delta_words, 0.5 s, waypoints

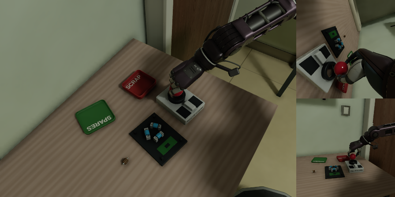R 60 577 445, -33 88 33, -71 0 -70, 23, tips 14 15 104, 12 64 105, 6 38 53, -8 35 48, -18 34 43. Base. Camera 664, -4 82 57, 100 4 0

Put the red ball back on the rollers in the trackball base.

R left 54 up 5 near 81 close 15t500513498i501488498m500500500r500500500l500501499 B500500500
